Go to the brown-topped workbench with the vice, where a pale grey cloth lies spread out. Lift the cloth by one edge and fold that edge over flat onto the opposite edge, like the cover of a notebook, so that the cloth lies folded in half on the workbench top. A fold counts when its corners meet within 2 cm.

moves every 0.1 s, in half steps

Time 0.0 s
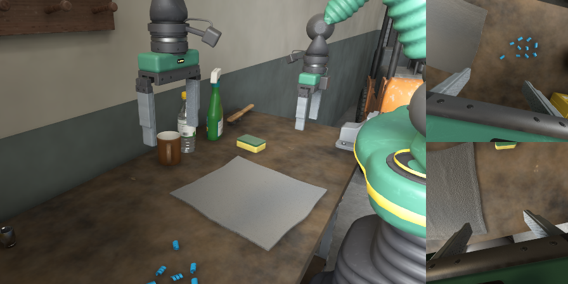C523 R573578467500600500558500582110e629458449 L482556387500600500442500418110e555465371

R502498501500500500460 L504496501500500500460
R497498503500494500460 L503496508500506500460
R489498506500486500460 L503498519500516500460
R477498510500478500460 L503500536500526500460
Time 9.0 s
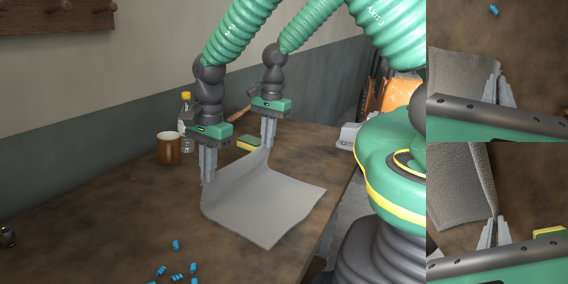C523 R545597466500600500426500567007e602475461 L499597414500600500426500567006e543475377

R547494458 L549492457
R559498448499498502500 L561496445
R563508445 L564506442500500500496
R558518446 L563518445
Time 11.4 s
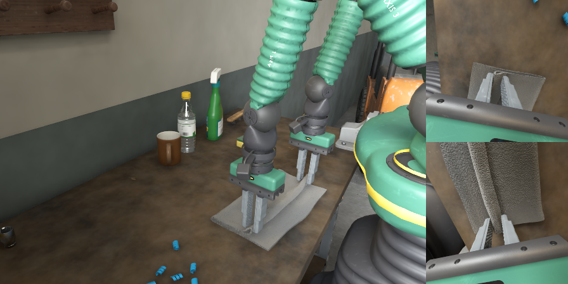C523 R570614443500600500425500566028e600474449 L524614390500600500425500566027e546472374

R508496497500500500527 L505496498500500500529
R508492497500500500532 L506494496500500500534
R509488495 L509488495
R509480495500500500511 L510478496500500500511
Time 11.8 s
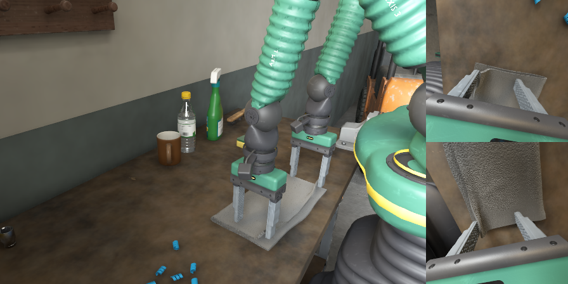C523 R571614443500600500425500566074e601473448 L525614390500600500425500566075e547471373

R509464495 L510464496
R506446496 L508446497
R504430500 L504428500
R504424501 L502422501
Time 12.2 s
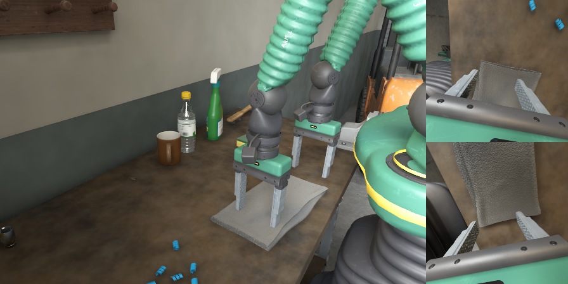C523 R571605442500600500425500566080e610466449 L526605389500600500425500566080e556465368

R501424503 L501424503
R499434504 L500434504
R499450504 L499450504
R499468502 L499468504
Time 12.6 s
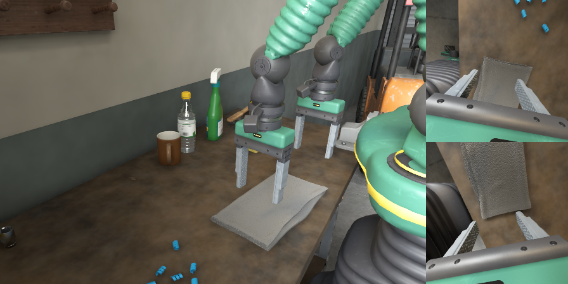C523 R571590442499600500425500566080e621461448 L526589389500600500425500566080e567459365

L499484502
R500496500
hold
hold
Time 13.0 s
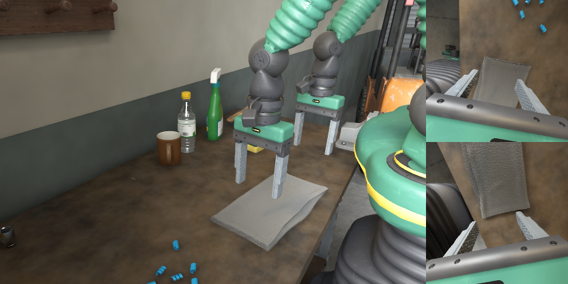C523 R571588442500600500425500566080e622461448 L525588390500600500425500566080e569459365

hold
hold
hold
hold
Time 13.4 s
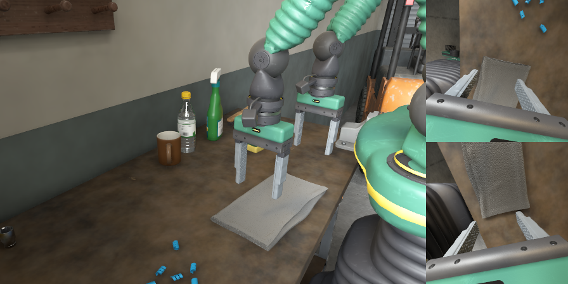C523 R571588442500600500425500566080e622461448 L525588390500600500425500566080e569459365

hold
hold
hold
hold
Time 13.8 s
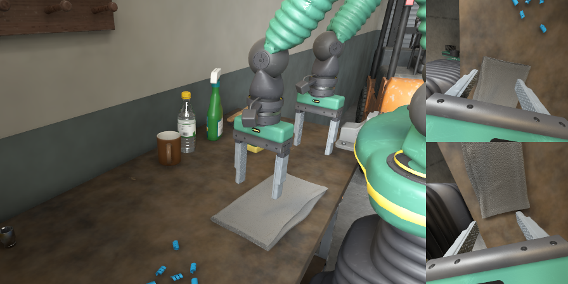C523 R571588442500600500425500566080e622461448 L525588390500600500425500566080e569459365

done
